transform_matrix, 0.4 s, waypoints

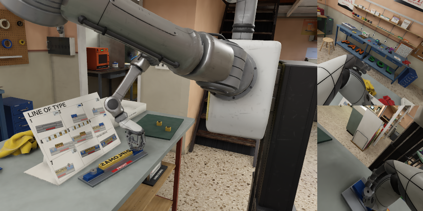R 472 -129 44, 0 0 -100, -100 -9 0, 20, tips 16 32 134, 26 69 135, 7 68 135, -11 43 71. L 583 101 587, 43 -70 -57, -80 -59 11, 104, tips 9 10 133, 25 -112 135, 6 -113 135, -11 -113 131. Base. Camera 59 791 542, 30 -91 -27, -94 -33 4
right matrix: 0.087 -0.996 0.000 0.472 -0.996 -0.087 -0.005 -0.129 0.005 0.001 -1.000 0.044; gripper: 0.020; thumb: 0.016 0.032 0.134; index: 0.026 0.069 0.135; middle: 0.007 0.068 0.135; ring: -0.011 0.043 0.071
left matrix: 0.411 -0.802 0.435 0.583 -0.407 -0.588 -0.700 0.101 0.816 0.111 -0.567 0.587; gripper: 0.104; thumb: 0.009 0.010 0.133; index: 0.025 -0.112 0.135; middle: 0.006 -0.113 0.135; ring: -0.011 -0.113 0.131
base: 0.000 0.000 0.000

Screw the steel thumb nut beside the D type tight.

right matrix: -0.030 -1.000 -0.002 0.471 -1.000 0.030 -0.006 -0.128 0.006 0.002 -1.000 0.045; gripper: 0.002; thumb: 0.017 0.053 0.127; index: 0.024 0.058 0.131; middle: 0.006 0.059 0.130; ring: -0.011 0.043 0.065
left matrix: 0.411 -0.802 0.435 0.583 -0.407 -0.588 -0.700 0.102 0.816 0.111 -0.567 0.587
